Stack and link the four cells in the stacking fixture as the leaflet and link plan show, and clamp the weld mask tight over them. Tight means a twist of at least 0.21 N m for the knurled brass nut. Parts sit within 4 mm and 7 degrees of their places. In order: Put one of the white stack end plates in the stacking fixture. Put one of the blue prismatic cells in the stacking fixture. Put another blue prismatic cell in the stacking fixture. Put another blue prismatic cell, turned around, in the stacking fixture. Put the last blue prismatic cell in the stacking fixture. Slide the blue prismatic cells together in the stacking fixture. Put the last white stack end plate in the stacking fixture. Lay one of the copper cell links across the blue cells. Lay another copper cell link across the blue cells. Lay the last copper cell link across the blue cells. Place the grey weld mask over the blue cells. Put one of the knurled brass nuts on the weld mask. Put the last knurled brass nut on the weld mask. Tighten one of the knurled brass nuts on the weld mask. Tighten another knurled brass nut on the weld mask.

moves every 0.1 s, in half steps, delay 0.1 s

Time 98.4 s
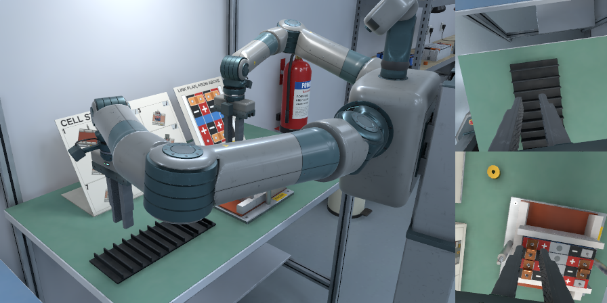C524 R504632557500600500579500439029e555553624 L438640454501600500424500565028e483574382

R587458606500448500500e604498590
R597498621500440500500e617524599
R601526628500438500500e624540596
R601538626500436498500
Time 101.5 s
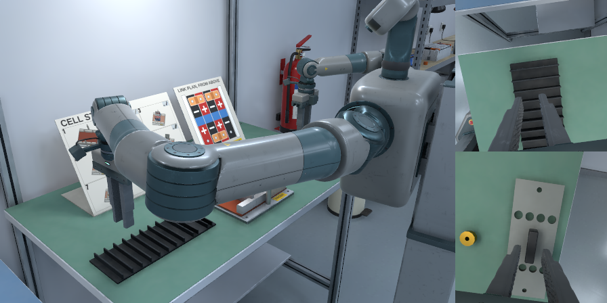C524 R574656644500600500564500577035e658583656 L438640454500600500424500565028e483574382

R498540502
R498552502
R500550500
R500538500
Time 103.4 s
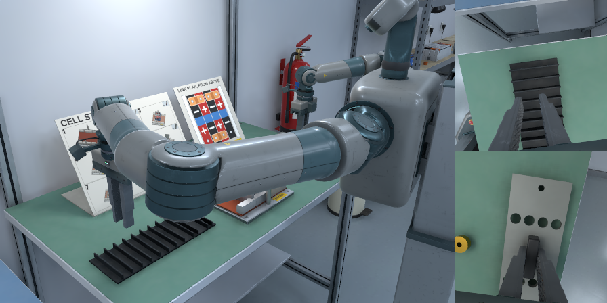C524 R572659643499600500564501577018e656583656 L438640455500600500424500565028e483574382

R439414396
R425436375e370454516
R420448366e356452511
R420452364500500500500e343446500
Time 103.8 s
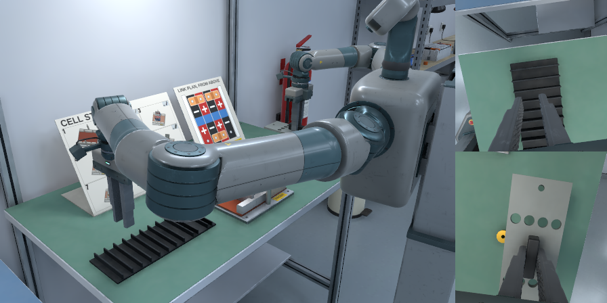C524 R561644626500600500564500576018e636575659 L438640455500600500424500565028e483574382

R420452362e336448489
R420452362e333448477
R420454362e333448462
R420456364e338448451
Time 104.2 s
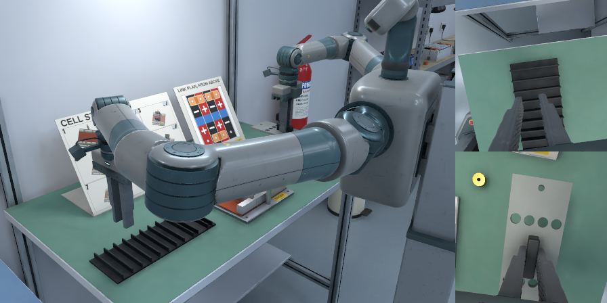C524 R545635599500600501565499576018e608566656 L438640454500600500424500565028e483574382

R420454364498502502500e341450437
R418454362e346450425
R418454362e353452414
R420454364e360456403
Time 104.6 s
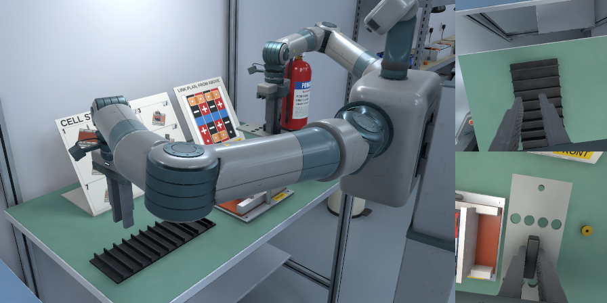C524 R532629578500600500565500576018e580556644 L438640454500600500424500565028e483574382

R420454364e371458396
R420458366e382462391
R424470370498502502500e390474387
R438508390e406500405
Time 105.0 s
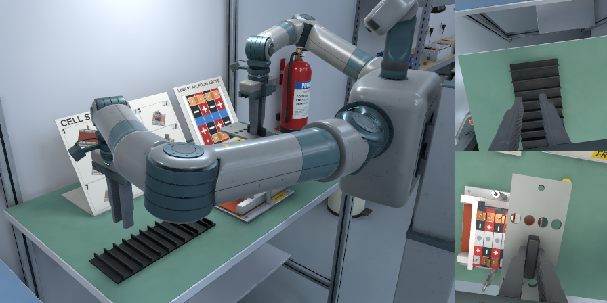C524 R518622555500600500565499576018e558549625 L438640454500600500424500565028e483574382

R453544417e424524427
R474562453
R490556481
R498534496
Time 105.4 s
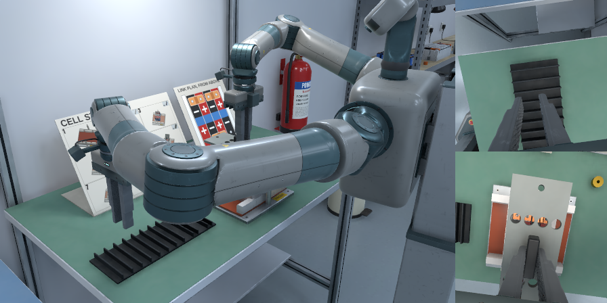C524 R509629541500600500566500575018e548553616 L438640454501600500424500565028e483574382

R504516502500500500500
hold
R502496500
hold
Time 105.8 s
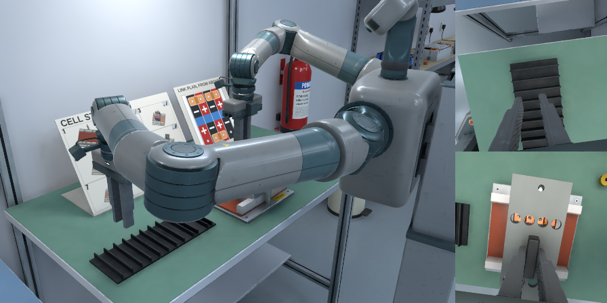C524 R509632541500600500566500575018e547555616 L438640454500600500424500565028e483574382

hold
hold
R504496502
R506496503
hold
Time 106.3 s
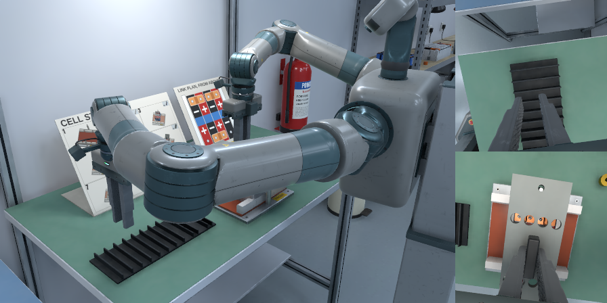C524 R509632541500600500566500575018e547555616 L438640454500600500424500565028e483574382

R504496502
hold
hold
R502502500
R504508500
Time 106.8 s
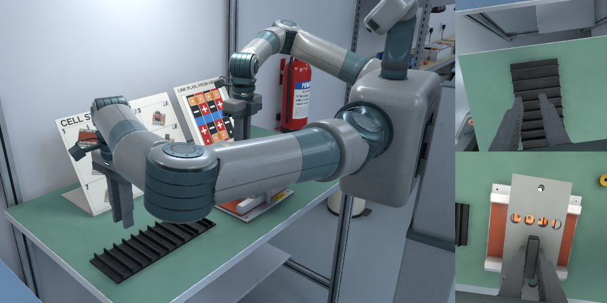C524 R509632541500600500566500575018e547555616 L438640454500600500424500565028e483574382

R504512500
R504512500
R504516500
R504520500
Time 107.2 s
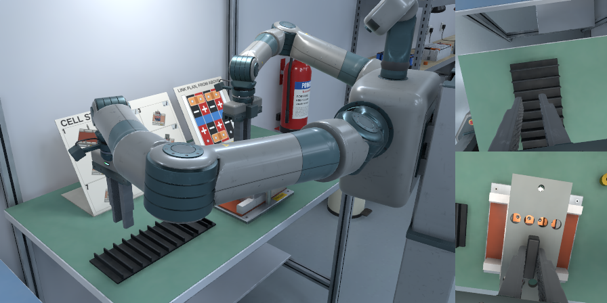C524 R509635541500600500566500575018e547557617 L438640454500600500424500565028e483574382

R502522500
R502520500
R502512500
R504506500
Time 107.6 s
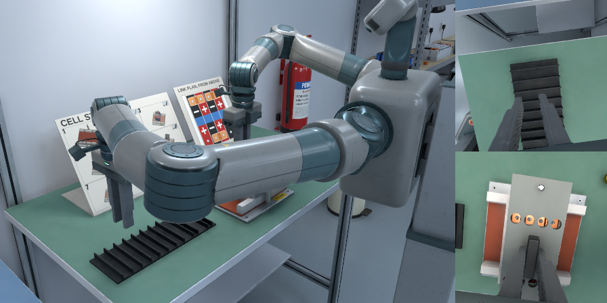C524 R509639541500600500566500575018e546559617 L438640454500600500424500565028e483574382

hold
hold
hold
R502498500500500500512
hold
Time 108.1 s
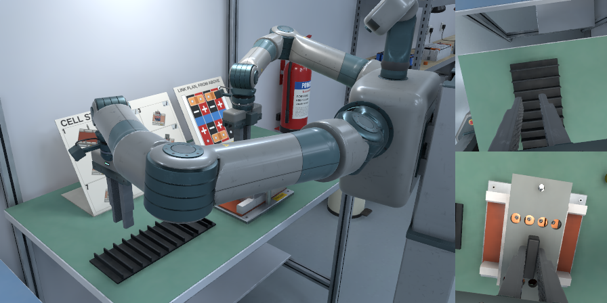C524 R509640541500600500566500575028e546560617 L438640454500600500424500565028e483574382

hold
hold
R504498502
R504482502
R504462502
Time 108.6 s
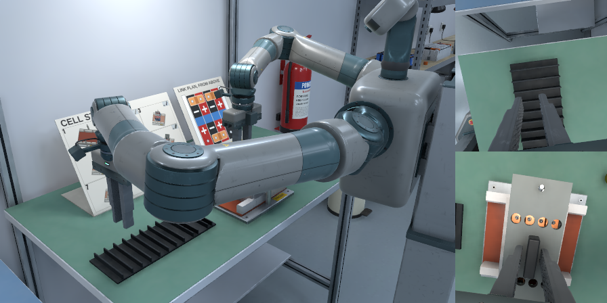C524 R509638541500600500566500575030e546559617 L438640454500600500424500565028e483574382

R505422507e518452502
R512396517500500500516e531438509
R530396547e555442535
R551426581e574468565
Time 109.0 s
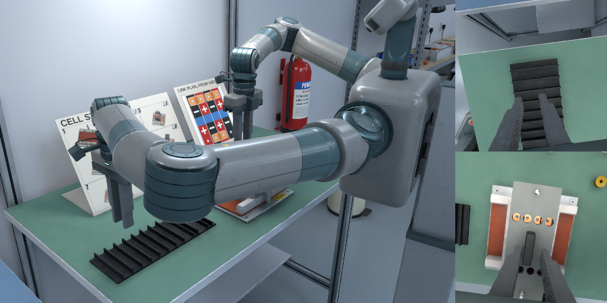C524 R511624544500600500566500575046e551550619 L438640454501600500424500565028e483574382

R566476611e590502591
R573520625e597528601
R574550629e603548602
R574558629e610554597
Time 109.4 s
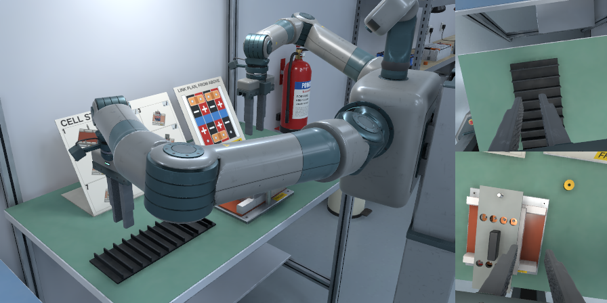C524 R522624564500600499566501575046e569552636 L438640455500600500424500565028e483574382

R577562628e616562589
R577560628e627558582
R577562628e632562572
R576562630e639556561
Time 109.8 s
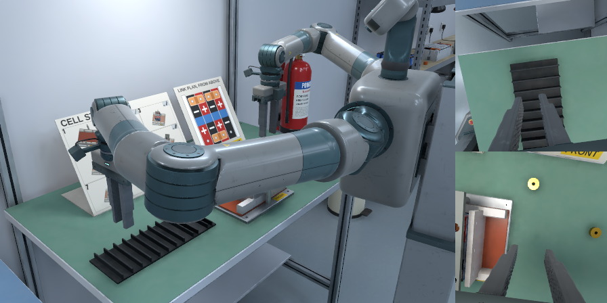C524 R537637590500600499566501575046e592563651 L438640454501600500424500565028e483574382

R576562630
R575562627
R571562621
R564564608
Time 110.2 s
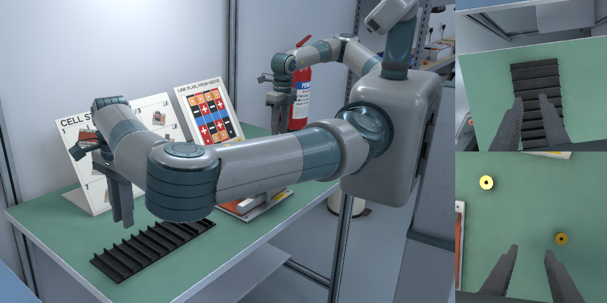C524 R548646609500600499566501575046e618574659 L438640454500600500424500565028e483574382

R545558575
R524548540
R509530515e508510501
hold
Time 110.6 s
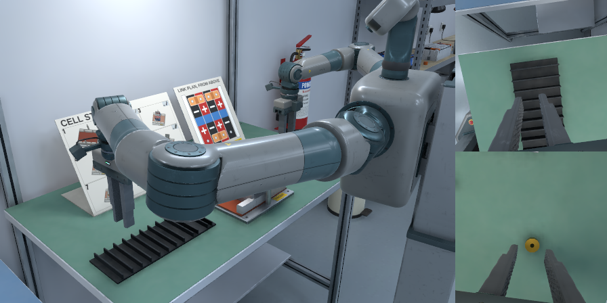C524 R554656619500600499566500575046e628580660 L438640454500600500424500565028e483574382

hold
R502498498
hold
hold
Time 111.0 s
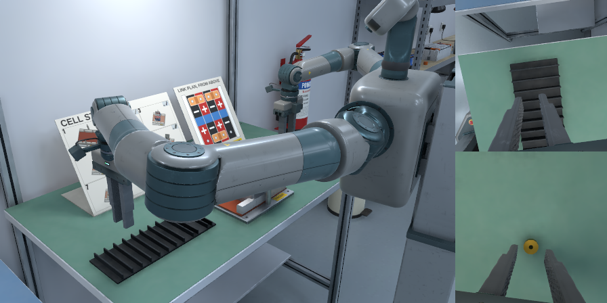C524 R554656619500600500566500575046e628579660 L438640454500600500424500565028e483574382

hold
R500500498
hold
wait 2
R502508498
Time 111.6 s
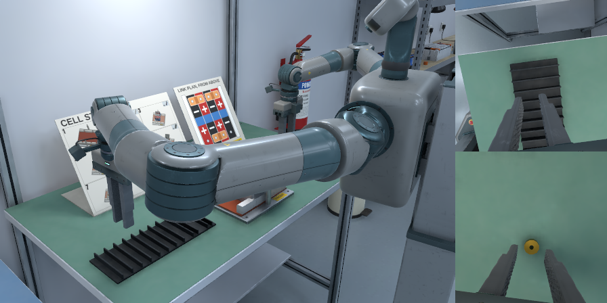C524 R554656619500600500566500575046e628579660 L438640454500600500424500565028e483574382

R502522498
R504542498
R502556500
R504554500
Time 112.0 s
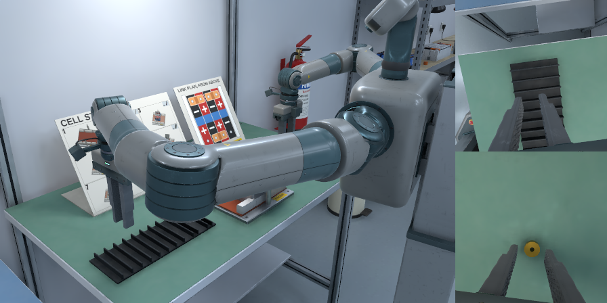C524 R554663619501600500566500575046e627582660 L438640454500600500424500565028e483574382

R502542500
R502522500
hold
hold
